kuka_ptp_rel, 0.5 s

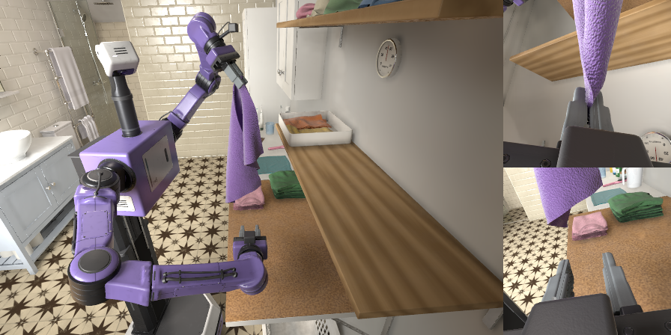R joints 74 64 90 87 10 -86 -77, 494 -190 1076, -14 97 -21, 99 15 0, 36. L joints 137 25 104 83 65 115 0, 455 23 1499, 61 -27 -74, 47 88 6, 7. Torso joints 836. Base. Camera 597 -817 1647, -12 87 -47, 99 12 -3

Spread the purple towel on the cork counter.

L: GRIP(4.3)
